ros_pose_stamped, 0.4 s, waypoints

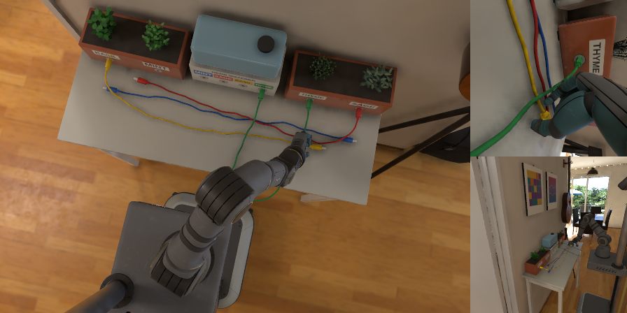R 442 -277 13, 4 -55 -83, 100 7 0, 16, tips 13 20 104, 13 60 105, 6 37 62. Base. Camera 211 -80 1138, 14 1 -99, 21 -98 2
pose: {position: {x: 0.4421, y: -0.2768, z: 0.0129}, orientation: {x: 0.654, y: 0.698, z: -0.198, w: 0.212}}
gripper: {position: 0.0162}
thumb: {thumb_x: 0.0128, thumb_y: 0.0196, thumb_z: 0.1043}
index: {index_x: 0.0128, index_y: 0.0597, index_z: 0.1049}
middle: {middle_x: 0.0057, middle_y: 0.0371, middle_z: 0.0616}
base: {forward: 0.0000, left: 0.0000, turn_left: 0.000}

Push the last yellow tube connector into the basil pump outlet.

pose: {position: {x: 0.4483, y: -0.2926, z: 0.0126}, orientation: {x: 0.655, y: 0.698, z: -0.198, w: 0.212}}
gripper: {position: 0.0164}
thumb: {thumb_x: 0.0130, thumb_y: 0.0197, thumb_z: 0.1043}
index: {index_x: 0.0128, index_y: 0.0600, index_z: 0.1049}
middle: {middle_x: 0.0057, middle_y: 0.0372, middle_z: 0.0611}
